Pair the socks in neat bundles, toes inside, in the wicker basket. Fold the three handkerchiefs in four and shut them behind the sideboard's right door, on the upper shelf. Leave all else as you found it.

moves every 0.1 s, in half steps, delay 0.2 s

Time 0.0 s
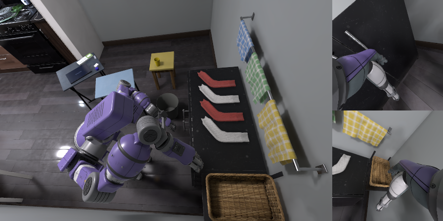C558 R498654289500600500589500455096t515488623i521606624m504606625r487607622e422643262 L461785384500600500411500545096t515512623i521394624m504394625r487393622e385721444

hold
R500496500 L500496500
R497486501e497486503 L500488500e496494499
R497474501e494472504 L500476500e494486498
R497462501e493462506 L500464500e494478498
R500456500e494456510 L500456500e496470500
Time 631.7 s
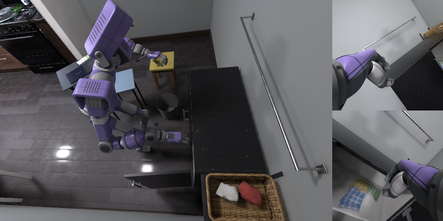C558 R493737338544590496589456492026t515527624i521567626m504568625r488568621e377718332 L466705482557578476427562530028t515475624i521432625m504432625r487431622e354667528

R500458500e499460502 L500458500e500464504
R500456500e499458502 L500458500e500464504
R500462500e499458504 L500462500e499466504
R500464500e498458506 L500464500e499468502
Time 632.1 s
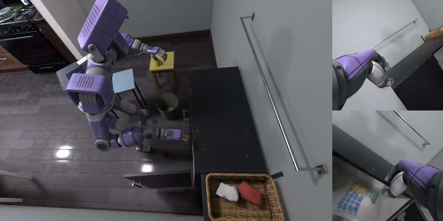C558 R493728338544590496589456492026t515527624i521567626m504568625r488568621e377709332 L465696482557578476427562530028t515475624i521432625m504432625r487431622e354659529

R498468499e497456507 L500468500e499470502
R497482501e495466507 L498480499e499478502
R497490501e498480506 L498488499499500502500
R498498499499500502500 L500496500
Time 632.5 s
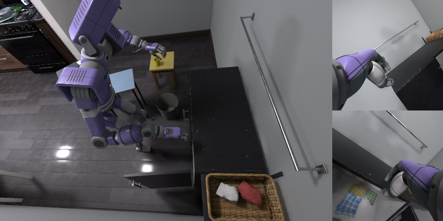C558 R493722338544590496590456492026t515527624i521567626m504568625r488568621e376700334 L465691482557578476427562530028t515475624i521432625m504432625r487431622e354653529

R498500499
R500498500
hold
L500498500
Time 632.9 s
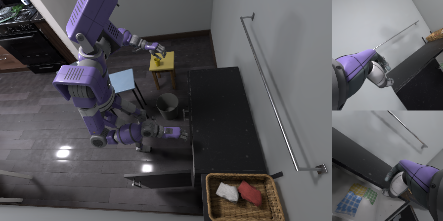C558 R492723338543590496590457492026t515527624i521567626m504568625r488568621e376699334 L465691482556579475427562529028t515475624i521432625m504432625r487431622e354652529

R500496496t500497500i500502500m500502500r500503500
R486492475504502500500t500495500i500505500m500505500r500505500
R471488452511504500500
R463484441513504501500
R462484438513504501500
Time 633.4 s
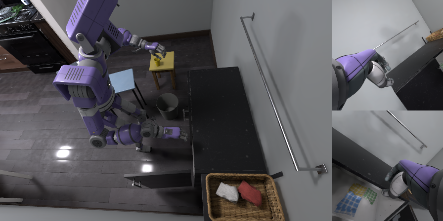C558 R490722334543590498590457490033t515523624i521571626m504571625r488571621e373697330 L465691482556579475427562529028t515475624i521432625m504432625r487431622e354652529

R461484440513504501500
R461486440513506501500
R460486437513506501500
R462486438513506501500
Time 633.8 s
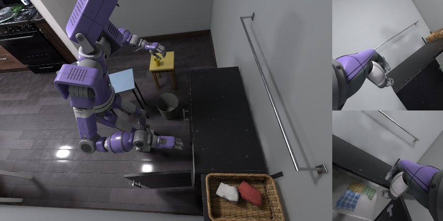C558 R481718320542591506590460482036t515522624i521572626m504573625r488573621e364688319 L465691482556579475427562529028t515475624i521432625m504432625r487431622e354652529

R462484438513504501500
R461486440513504501500
R461486440513506501500
R460488442513506501500
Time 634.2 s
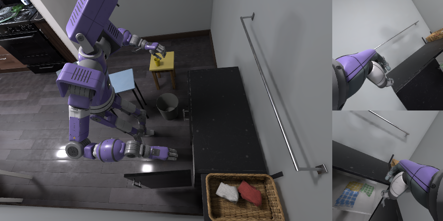C558 R474715308542590512589462476036t515522624i521572626m504573625r488573621e357676310 L465691482556579475427562529028t515475624i521432625m504432625r487431622e354652529

R456496447515504499500
R453506456517506500500
R449514459516508502500e476452489
R447516460516508502500e470498516
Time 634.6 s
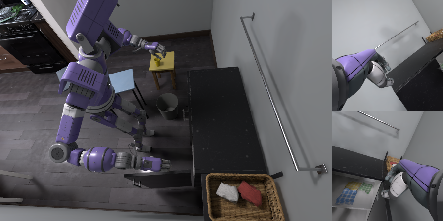C558 R464714295542588521588466467036t515522624i521572626m504573625r488573621e352660302 L465691482557579475427562529028t515475624i521432625m504432625r487431622e354652529

R447514460519506501500e469534535
R450512463520506499500
R450512463518506498500
R448516463517506500500
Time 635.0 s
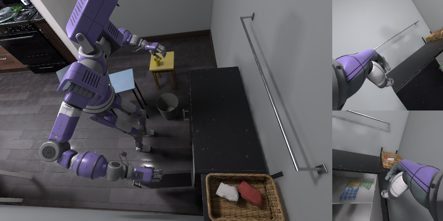C558 R454717287542586530587471459036t515522624i521572626m504573625r488573621e345664308 L465691482556579475427562529028t515475624i521432625m504432625r487431622e354652529

R449516461516506502500
R449514461518506503500
R448514463519506501500
R448516463517508500500
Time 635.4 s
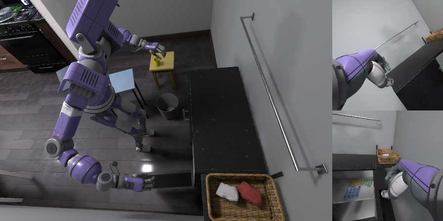C558 R441720278544581540585478451036t515522624i521572626m504573625r488573621e343669313 L465691482557579475427562529028t515475624i521432625m504432625r487431622e354652529

R452526475514506501500
R454536486514506501500
R454540491514506501500e501510509
R452542492514506501500
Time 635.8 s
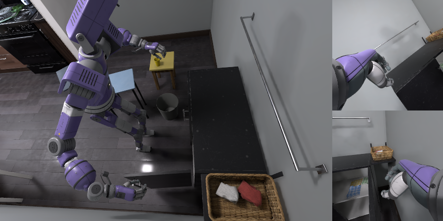C558 R431725273545575547582485445036t515522624i521572626m504573625r488573621e343672315 L465691482556579475427562529028t515475624i521432625m504432625r487431622e354652529

R453542493514506501500
R455542493514504501500
R455542493514504501500
R455542493513506501500
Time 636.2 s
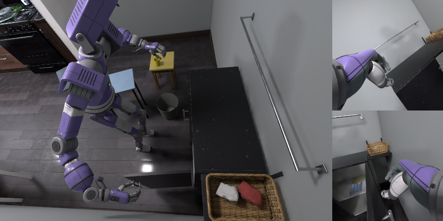C558 R422733271547571553580491440036t515522624i521572626m504573625r488573621e345675317 L465691482556579475427562529028t515475624i521432625m504432625r487431622e354652529

R467544496510504502500
R482546497506502500500
R490550498504502501500
R491550501504502501500
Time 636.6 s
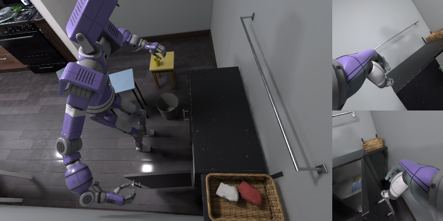C558 R414742270548566557578497438036t515522624i521572626m504573625r488573621e351679316 L465690482557579475427562529028t515475624i521432625m504432625r487431622e354652529

R491548501504500501500
R491548501504500501500
R496530500
hold
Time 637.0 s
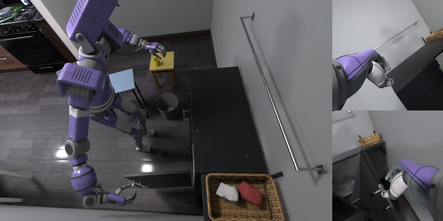C558 R412753270549564559578499437036t515522624i521572626m504573625r488573621e363682314 L465690482557579475427562529028t515475624i521432625m504432625r487431622e354652529

hold
hold
R504504501
R508510507
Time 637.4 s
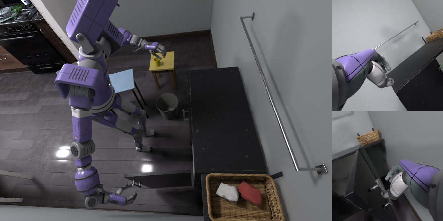C558 R411756270548564559577500437036t515522624i521572626m504573625r488573621e365683313 L465690482557579475427562529028t515475624i521432625m504432625r487431622e354652529

R510516513
R514520514
R516522515
R516522515
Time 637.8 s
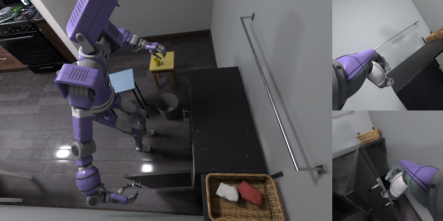C558 R413759273548564559577500437036t515522624i521572626m504573625r488573621e367684314 L465690482557579475427562529028t515475624i521432625m504432625r487431622e354652529

R512518513
R507512509
R505506504
R502502501
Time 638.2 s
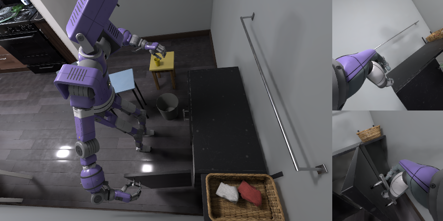C558 R416762275548564559577500437036t515522624i521572626m504573625r488573621e369686315 L465690482557579475427562529028t515475624i521432625m504432625r487431622e354652529

hold
hold
Rt500505500i500494500m500496500r500496500
hold
Rt500505500i500494500m500496500r500496500
